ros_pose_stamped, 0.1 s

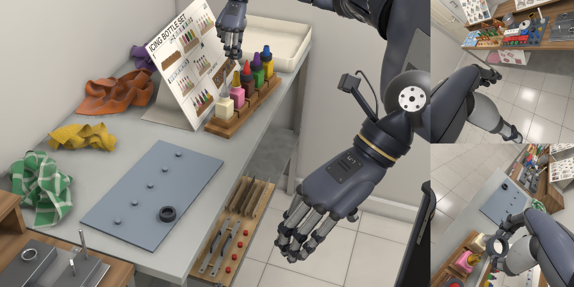R 191 -630 246, 0 0 -100, 73 68 0, 35, tips 15 21 124, 24 71 125, 6 71 125, -10 43 56, -22 41 51. L 498 201 437, 0 0 -100, -100 0 0, 96, tips 15 12 123, 21 -106 124, 4 -106 125, -13 -107 122, -28 -104 102. Camera 856 610 997, -34 -71 -62, -90 44 0
right_pose: {position: {x: 0.1915, y: -0.6303, z: 0.2457}, orientation: {x: 0.397, y: 0.918, z: -0.001, w: 0.003}}
right_gripper: {position: 0.0349}
right_thumb: {thumb_x: 0.0150, thumb_y: 0.0210, thumb_z: 0.1242}
right_index: {index_x: 0.0237, index_y: 0.0707, index_z: 0.1252}
right_middle: {middle_x: 0.0060, middle_y: 0.0712, middle_z: 0.1252}
right_ring: {ring_x: -0.0099, ring_y: 0.0429, ring_z: 0.0558}
right_little: {little_x: -0.0217, little_y: 0.0415, little_z: 0.0506}
left_pose: {position: {x: 0.4978, y: 0.2015, z: 0.4368}, orientation: {x: 0.707, y: -0.707, z: 0.000, w: 0.000}}
left_gripper: {position: 0.0960}
left_thumb: {thumb_x: 0.0151, thumb_y: 0.0120, thumb_z: 0.1231}
left_index: {index_x: 0.0211, index_y: -0.1057, index_z: 0.1242}
left_middle: {middle_x: 0.0040, middle_y: -0.1062, middle_z: 0.1253}
left_ring: {ring_x: -0.0125, ring_y: -0.1069, ring_z: 0.1215}
left_little: {little_x: -0.0281, little_y: -0.1044, little_z: 0.1022}

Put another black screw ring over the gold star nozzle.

right_pose: {position: {x: 0.1795, y: -0.6407, z: 0.2156}, orientation: {x: 0.393, y: 0.919, z: -0.001, w: 0.003}}
right_gripper: {position: 0.0199}
right_thumb: {thumb_x: 0.0150, thumb_y: 0.0360, thumb_z: 0.1212}
right_index: {index_x: 0.0228, index_y: 0.0631, index_z: 0.1236}
right_middle: {middle_x: 0.0056, middle_y: 0.0633, middle_z: 0.1225}
right_ring: {ring_x: -0.0100, ring_y: 0.0431, ring_z: 0.0556}
right_little: {little_x: -0.0210, little_y: 0.0407, little_z: 0.0511}
left_pose: {position: {x: 0.4981, y: 0.2013, z: 0.4367}, orientation: {x: 0.708, y: -0.707, z: 0.000, w: 0.000}}
